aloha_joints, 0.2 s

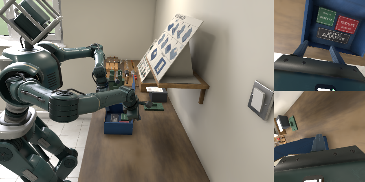R joints 101 53 -108 102 -84 45 -122, 541 -168 936, 38 44 -82, -9 -86 -50, 0. L joints 92 29 -100 118 -105 81 -94, 401 66 884, 22 -1 -98, -9 -100 -1, 74. Torso joints 348. Base. Camera 360 -1093 1487, 16 90 -40, 99 -15 7
[1.612, 0.514, -1.737, 2.067, -1.831, 1.414, -1.646, 0.67, 1.767, 0.925, -1.884, 1.783, -1.460, 0.777, -2.129, 0.00, 0.348, 0.000, 0.000, 0.000]

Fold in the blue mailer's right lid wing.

[1.594, 0.512, -1.751, 2.058, -1.849, 1.401, -1.648, 0.68, 1.785, 0.965, -1.897, 1.891, -1.530, 0.775, -2.033, 0.00, 0.348, 0.000, 0.000, 0.000]
